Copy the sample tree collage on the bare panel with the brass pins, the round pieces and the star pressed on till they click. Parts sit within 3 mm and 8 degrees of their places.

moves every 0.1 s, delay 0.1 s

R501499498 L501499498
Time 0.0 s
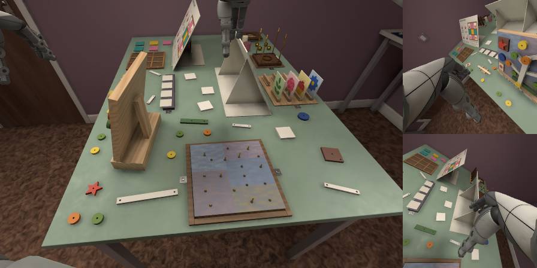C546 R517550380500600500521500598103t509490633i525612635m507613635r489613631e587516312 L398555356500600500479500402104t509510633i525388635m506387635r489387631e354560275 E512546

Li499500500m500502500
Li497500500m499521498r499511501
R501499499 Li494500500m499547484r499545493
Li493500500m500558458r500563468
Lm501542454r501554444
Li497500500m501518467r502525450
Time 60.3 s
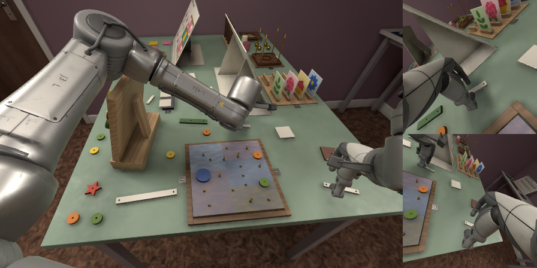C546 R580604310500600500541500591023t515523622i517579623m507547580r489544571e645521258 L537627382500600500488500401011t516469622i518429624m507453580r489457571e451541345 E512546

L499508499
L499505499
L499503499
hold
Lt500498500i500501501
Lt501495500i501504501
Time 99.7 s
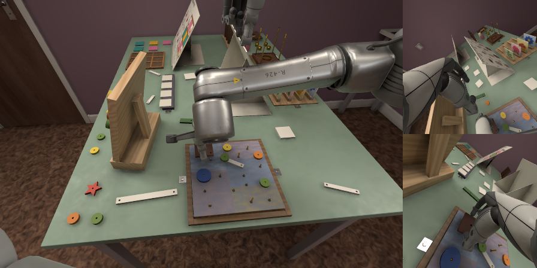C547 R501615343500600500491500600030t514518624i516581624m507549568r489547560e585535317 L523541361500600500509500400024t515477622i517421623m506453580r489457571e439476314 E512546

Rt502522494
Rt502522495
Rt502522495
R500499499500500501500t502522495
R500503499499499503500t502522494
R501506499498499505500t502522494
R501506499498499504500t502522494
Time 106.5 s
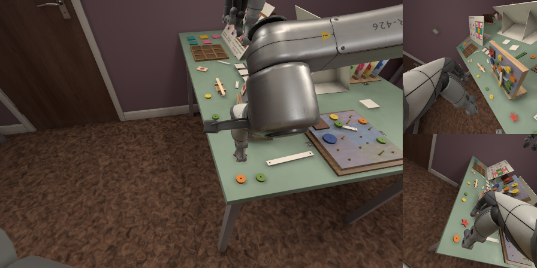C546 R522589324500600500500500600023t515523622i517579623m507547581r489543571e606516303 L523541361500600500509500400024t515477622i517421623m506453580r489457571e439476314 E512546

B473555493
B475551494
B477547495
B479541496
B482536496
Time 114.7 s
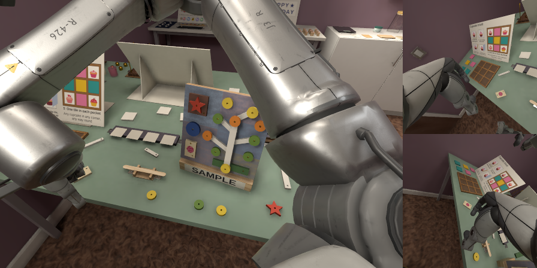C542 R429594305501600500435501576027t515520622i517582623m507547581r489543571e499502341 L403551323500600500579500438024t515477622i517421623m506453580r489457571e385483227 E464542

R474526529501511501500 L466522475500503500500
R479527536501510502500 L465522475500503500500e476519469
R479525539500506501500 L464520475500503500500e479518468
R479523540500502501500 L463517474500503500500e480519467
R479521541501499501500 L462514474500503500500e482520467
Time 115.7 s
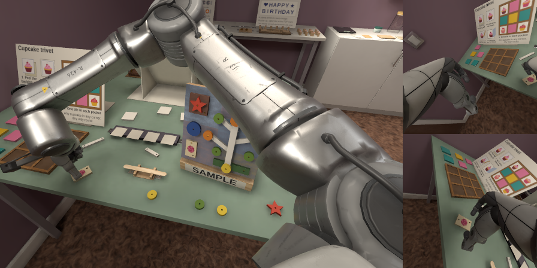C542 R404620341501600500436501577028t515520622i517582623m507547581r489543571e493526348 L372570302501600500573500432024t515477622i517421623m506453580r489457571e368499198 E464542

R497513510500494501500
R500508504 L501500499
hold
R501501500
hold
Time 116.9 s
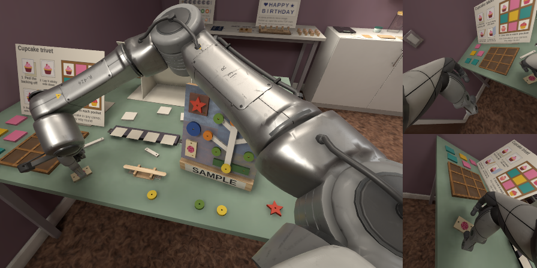C542 R404625343500600500433501574028t515520622i517582623m507547581r489543571e492532349 L371571302501600500573500432024t515477622i517421623m506453580r489457571e367500198 E464542

R501512500
R501508499
R502505499
R502502500
hold
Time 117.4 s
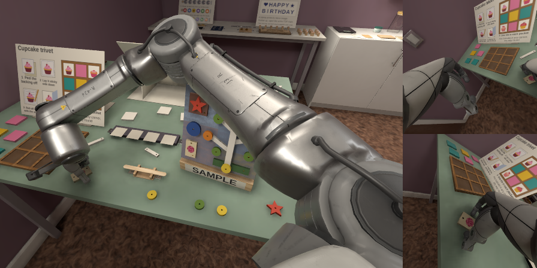C542 R404630343500600500433500574028t515520622i517582623m507547581r489543571e492535349 L371571302501600500573500432024t515477622i517421623m506453580r489457571e367500198 E464542

hold
Rt501503500i500497501
Rt501505500i500496501
R501502499
R502502499t500504500i500495500
Rt501504500
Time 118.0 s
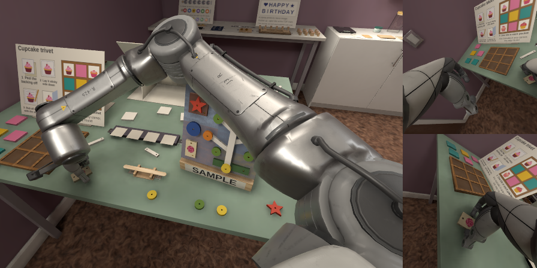C542 R403630343500600500433500575022t515525622i517579623m507547581r489543571e491535349 L371571302501600500573500432024t515477622i517421623m506453580r489457571e367500198 E464542

Rt501504500i501495500
Rt501504500
Rt500499500i500501500
Rt500502500i500498500m500500499r500500499
Rt500504499i500496499m500500496r500500497
hold
Rm500500496r500500497
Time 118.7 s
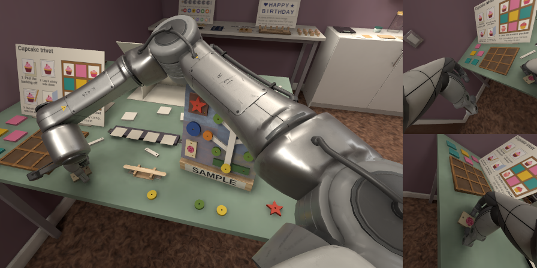C542 R404631343500600500433500574017t516528622i517577622m507547577r489543569e492535349 L371571302501600500573500432024t515477622i517421623m506453580r489457571e367500198 E464542

Rm500500497r500500497
Rm500500497r500500497
Rm500500497r500500497
R502497500
R503489501m500500497r500501497
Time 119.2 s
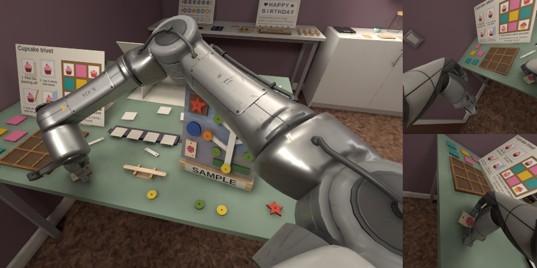C542 R404630343500600500433500575017t516528622i517577623m507547573r489544564e492535349 L371571302501600500573500432024t515477622i517421623m506453580r489457571e368500198 E464542

R507479506
R514471512
R523468520i501496500m500501498r500502499
R529466527
R534468532
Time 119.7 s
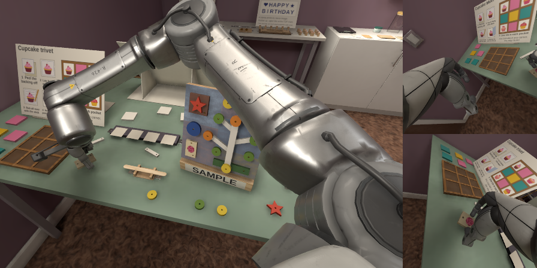C542 R412617351500600500433500574018t516528622i518576623m507548569r489546562e504525354 L371571302501600500573500432024t515477622i517421623m506453580r489457571e368500198 E464542

R536471534500501500500t500505500i500495499
R539474534e543484509
R540475534500501499500
R540476534500502500500
R541478533500503500500
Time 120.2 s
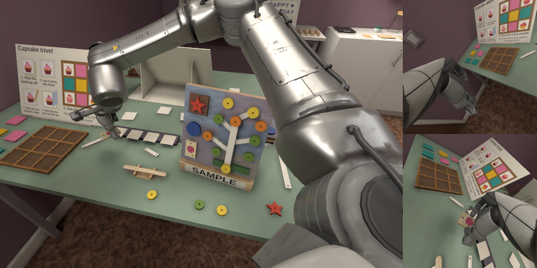C542 R431603369500600500435500576017t516528623i517576623m507548569r489546562e528517358 L371571302501600500573500432024t515477622i517421623m506453580r489457571e367500198 E464542

R543480533500503500500
R544481532500503499500
R545482530500504499500
R546483529500505500500e540496496
R547484528500506500500
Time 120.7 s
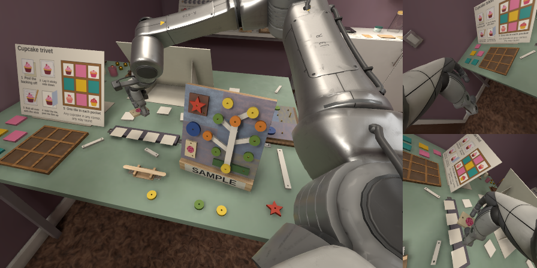C542 R454594385500600500440500580017t516528623i517576623m507548569r489546562e552514358 L371571302501600500573500432024t515477622i517421623m506453580r489457571e367500198 E464542

R548485527500506500500
R550487525500507499500
R551489523500508499500
R552492521500509500500
R552494519500509500500e535501487
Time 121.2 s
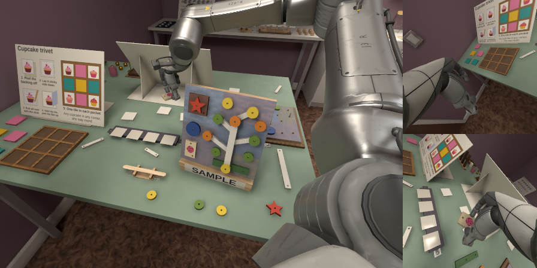C542 R479588399500600500451500587017t516528623i517576623m507548569r489546562e574515353 L371571302501600500573500432024t515477622i517421623m506453580r489457571e367500198 E464542

R554496516500509499500e533501486
R554499513500510499500e533503485
R556503511500510500500
R556506508500511500500
R555509503500511499500
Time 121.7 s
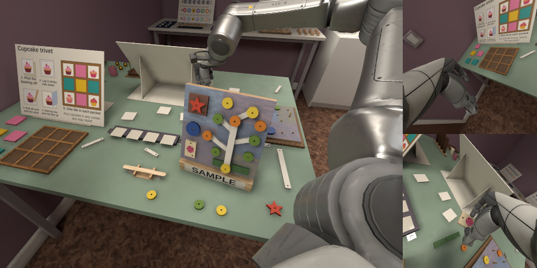C542 R511589406499600500469500595017t516528623i517576623m507548569r489546562e593517344 L371571302500600500573500432024t515477622i517421623m506453580r489457571e367500198 E464542

R554512499500511499500
R554514496500510499500
R554516494500510500500
R552517491500510500500
R552517488500510499500
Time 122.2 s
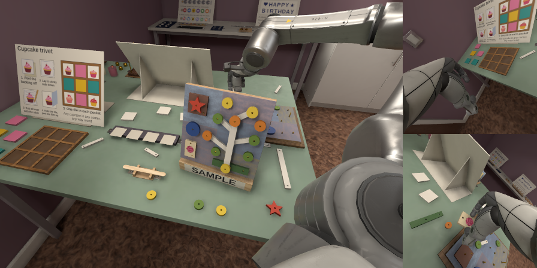C542 R536597405499600500486500599017t516528623i517576623m507548569r489546562e610522332 L371571302500600500573500432024t515477622i517421623m506453580r489457571e367500198 E464542

R552517486500509499500
R551516484500508500500
R551516482500509500500
R551516481500509499500e522510469
R550516481499509499500
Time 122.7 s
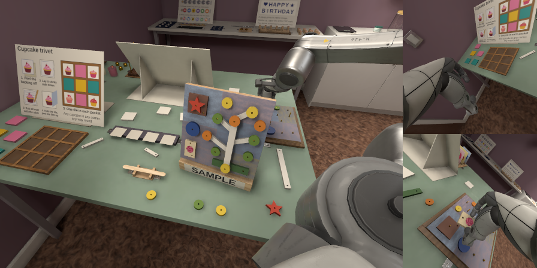C542 R563606397500600500502500600017t516528623i517576623m507548569r489546562e623526315 L371571302500600500573500432024t515477622i517421623m506453580r489457571e367500199 E464542

R549517481499509500500
R546518482500509500500
R537518484500509500500
R525515488500508499500
R514513493500506499500 L499500499500501500500
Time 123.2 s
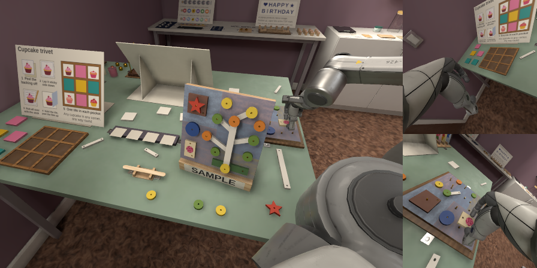C542 R584616389500600500518500598017t516528623i517576623m507548569r489546562e630529302 L371571302500600500573500432024t515477622i517421623m506453580r489457571e366500199 E464542

R506509496500504499500
R501504498500503500500e499504504
R500500499e500503502
hold
hold
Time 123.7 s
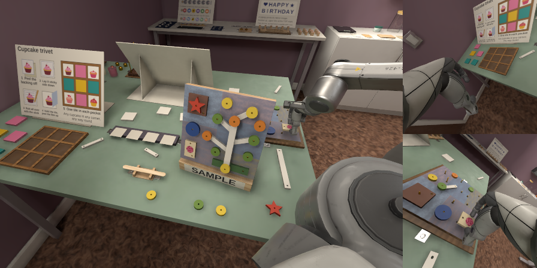C542 R586619389500600500522500598017t516528623i517576623m507548569r489546562e630529302 L371571302500600500572500431024t515477622i517421623m506453580r489457571e366500199 E464542

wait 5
R499498498
hold
hold
hold
R499507498
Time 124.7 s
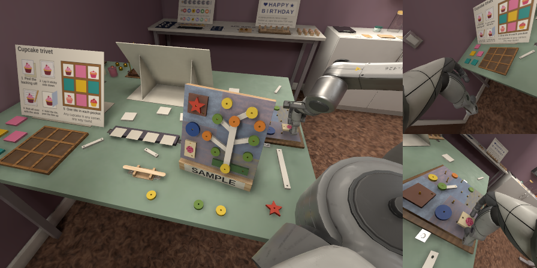C542 R586618388500600500522500598017t516528623i517576623m507548569r489546562e630529302 L371571302500600500572500431024t515477622i517421623m506453580r489457571e366500199 E464542

R498513498501499500500
R498512498 L500499499
R500506499
R501502500
R501502500t500505498
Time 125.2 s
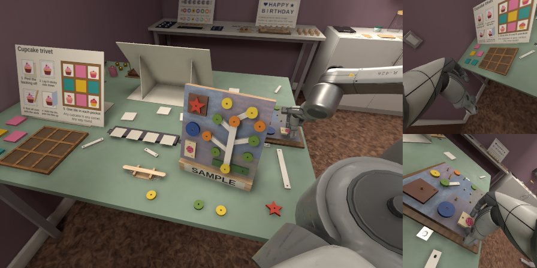C542 R585623388500600500521500598017t516528623i517576623m507548569r489546562e629529305 L371571302500600500572500431024t515477622i517421623m506453580r489457571e366500199 E464542

R501503499
R500503499
R500503498
R500502498t500504499
hold
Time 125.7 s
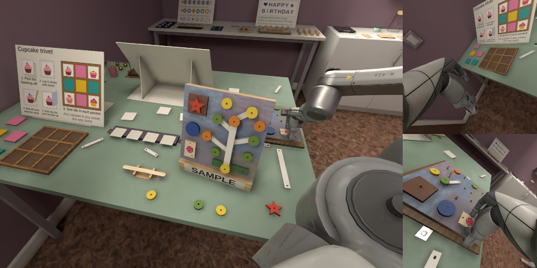C542 R585625388500600500521500598017t516529622i517576624m507548569r489546562e628529306 L371571302500600500572500431024t515477622i517421623m506453580r489457571e366500199 E464542

R499500499
hold
R500499499
hold
Rt500502500i501497500
R500498499t500501500i500499500
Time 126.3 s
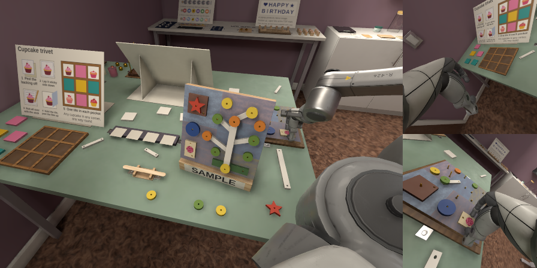C542 R585626389500600501521499598017t516528622i517576623m507548569r489546562e628529307 L371571302500600500572500431024t515477622i517421623m506453580r489457571e366500199 E464542

Rt500499500i500501500
R500498499
R500496499t500499500i500501500
R499493499t500499500i500501500
R496487501499500500500t499495500i499504500m500500501
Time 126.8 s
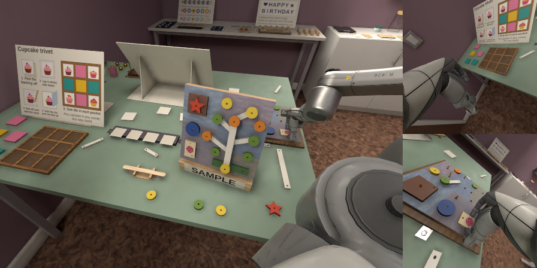C542 R585624389500600501521500598020t516526622i517578624m507548569r489546562e628529306 L371571302500600500572500431024t515477622i517421623m506453580r489457571e366500199 E464542

R491480505499499500500t499494500m500499505r500498504
R480477512500497500500t501505500i501495500m500499511r500497510e495500511
R466480520500495500500t501505500i501494500e488498525
R456485525500493500500
R452489526500493499500t500504500i500495500r500500501
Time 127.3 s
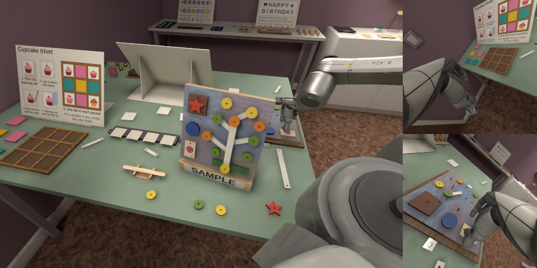C542 R572615397500600499515501599017t516528622i518575624m507547580r489543571e624527315 L371571302500600500572500431024t515477622i517421623m506453580r489457571e366500199 E464542

R451490524501493500500t500502499i500498499
R450491522501494500500t500505499i500495499m500500497r500500497
R450491519501495500500t500501500i500498500m499500500r500501500
R448489517501495500500t500502500i500498500
R448488514500496501500t500500501i500500501m500500502r500500502e463491533
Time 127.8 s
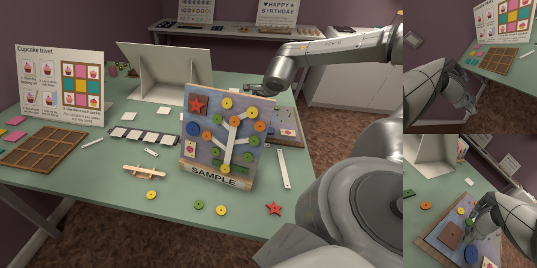C542 R549611407501600500505500600011t517531622i518570623m507547579r489544570e608523334 L371571302500600500572500431024t515477622i517421623m506453580r489457571e367500198 E464542

R447487513500497501500
R446487512
R447489510
R447491510501501500500
R447494512501502500500
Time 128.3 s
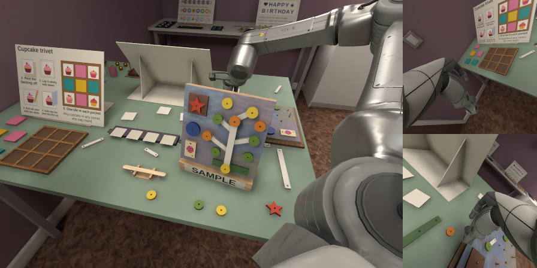C542 R521606414500600499502501600011t517532623i518571624m507547580r489544572e588519348 L371571302500600500572500431024t515477622i517421623m506453580r489457571e367500198 E464542

R446498513501504500500e443498526
R447502514500507500500
R447506513501509500500
R448510510501511500500
R449513501501513500500
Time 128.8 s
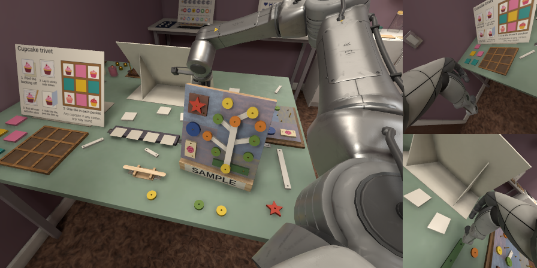C542 R494607421500600499513501599011t517532623i518571624m507547580r489544572e558521360 L371571302500600500572500431024t515477622i517421623m506453580r489457571e367500198 E464542

R452514487501514500500
R457513473501512500500
R464510461501510500500
R471507454500509500500e465499498
R476506450500508500500e469496496
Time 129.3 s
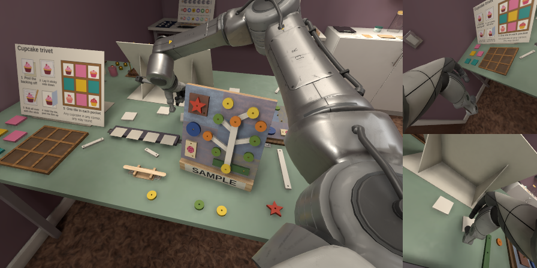C542 R470614407500600500536500593011t517532623i518571624m507547580r489544572e535523361 L371571302500600500572500431024t515477622i517421623m506453580r489457571e367500198 E464542

R480505448500507500500
R483505447500507500500
R484505447499506500500
R485506447499506500500
R487507450499506500500
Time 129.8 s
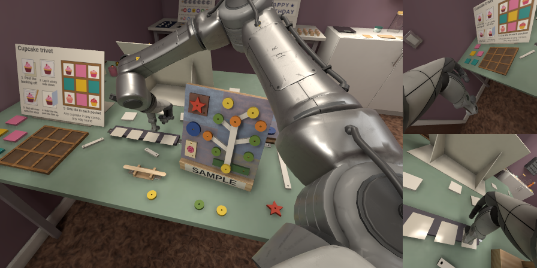C542 R461617383500600500546500589011t517532623i518571624m507547580r489544572e522522359 L371571302500600500572500431024t515477622i517421623m506453580r489457571e367500198 E464542

R490508458499506500500
R494509469499505499500
R497510481499505499500
R499508489499504500500
R501504495
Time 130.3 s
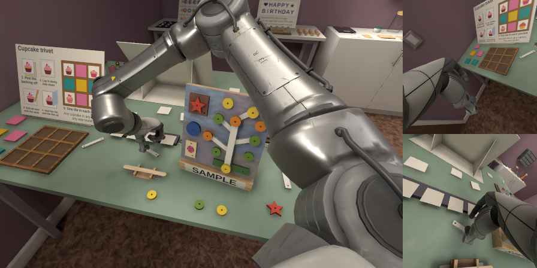C542 R457622367500600500555500584011t517532623i518571624m507547580r489544572e513525357 L371571302500600500572500431024t515477622i517421623m506453580r489457571e367500198 E464542

R501501498
R501500500500500500500
hold
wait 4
R502500500
hold
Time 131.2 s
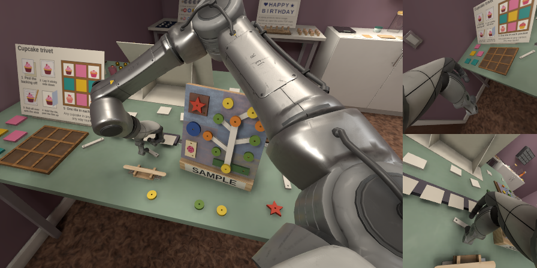C542 R457623366500600500555500583011t517532623i518571624m507547580r489544572e513525357 L371571302500600500572500431024t515477622i517421623m506453580r489457571e367500198 E464542

hold
hold
R502508500
R503515500
R503517500
R501512500
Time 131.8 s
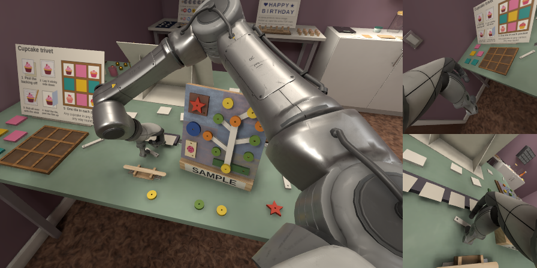C542 R457627366500600500555500583011t517532623i518571624m507547580r489544572e512528358 L371571302500600500572500431024t515477622i517421623m506453580r489457571e367500198 E464542

R501508499
R501505499
R501503499
hold
hold
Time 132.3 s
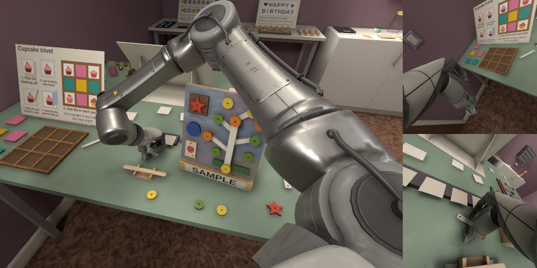C542 R457630366500600500555500583010t517532622i518570623m507547580r489544572e511530358 L371571302500600500572500431024t515477622i517421623m506453580r489457571e367500198 E464542

Rt500502500i500499501
Rt501505500i500496501
hold
Rt501505500i501495500
Rt501505500i501495500
Rt501505500
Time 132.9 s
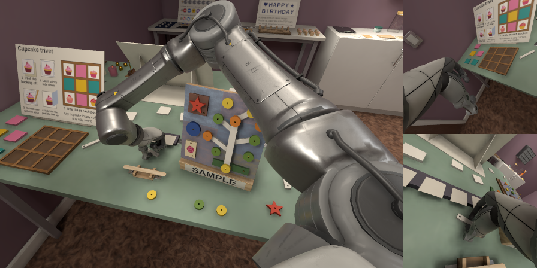C542 R457630366500600500556500583001t518538622i519566623m507547580r489544572e511530358 L371571302500600500572500431024t515477622i517421623m506453580r489457571e367500198 E464542

Rt501505500i500496501
Rt500502499i500499500r500500499
Rt500504498i500496498m500500497r500500497
Rt500504498
Rt500505499i500495499m500500496r500500497
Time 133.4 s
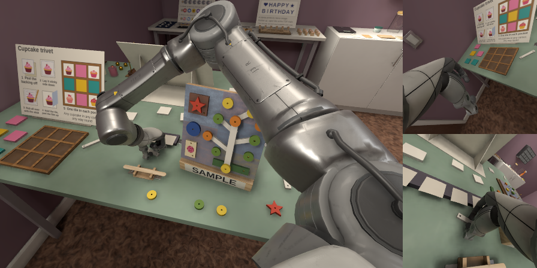C542 R457631366500600500555500583000t518540622i519565622m507547578r489544569e511530358 L371571302500600500572500431024t515477622i517421623m506453580r489457571e367500198 E464542

Rt500505499m500500497r500500497
Rt500504499m500500497r500500497
Rt500504499m500500497r500500497
hold
R501500499t500504499m500500497r500501497
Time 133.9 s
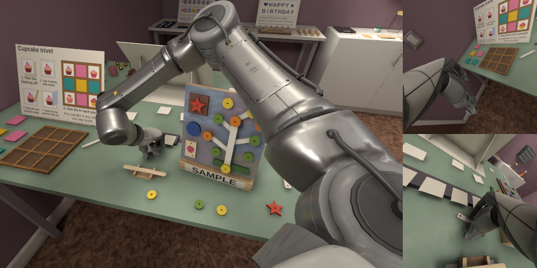C542 R457631366500600500555500583000t518540622i519565623m507547573r489544565e511530358 L371571302500600500572500431024t515477622i517421623m506453580r489457571e367500198 E464542

R501493500
R503484502500501500500t500505498m500501497r500501498
R507474509500503500500
R513469518500505500500t500505498i501495498r500501499e518482501
R521470530500507500500e524483502
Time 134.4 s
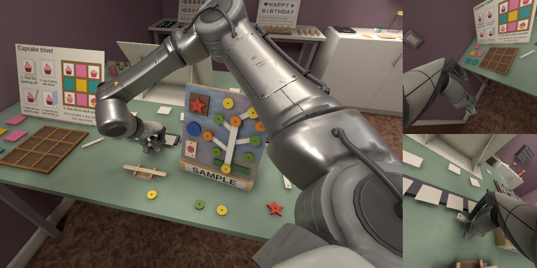C542 R460622370500600500559500581000t518540622i518565624m507548570r489545562e516524358 L371571302501600500572500431024t515477622i517421623m506453580r489457571e367500198 E464542

R528475539500510500500
R533482543500512500500
R535487543500513500500
R538490542500514500500t500504499
R541492540500514500500
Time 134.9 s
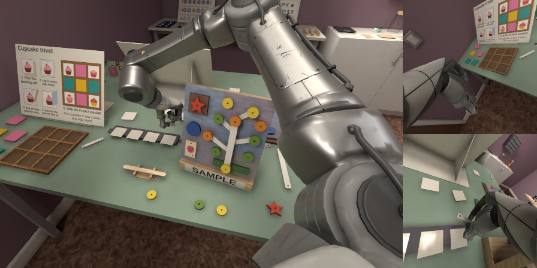C542 R478612394500600499576501565000t518540622i519565624m507548570r489546562e532521360 L371571302501600500572500431024t515477622i517421623m506453580r489457571e367500198 E464542

R544495537501514500500
R546498534501513500500
R548500530501512500500e523504502
R549501527501511500500t500504499e524504501
R552502523501509500500t500504499e526504500
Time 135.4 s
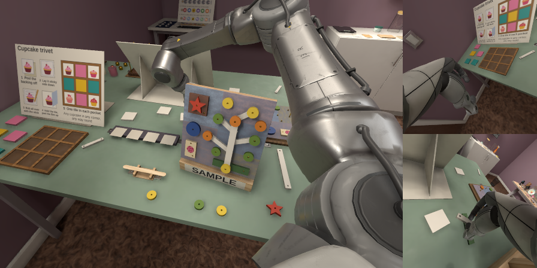C542 R503612411500600500589501546000t518540623i519565624m507548570r489546562e546523361 L371571302500600500572500431024t515477622i517421623m506453580r489457571e367500198 E464542

R554503520500508499500t500505499
R554504518500506500500t500505498
R554504517501504500500t500505498
R555503515501503500500t500505498
R555503514t500504499
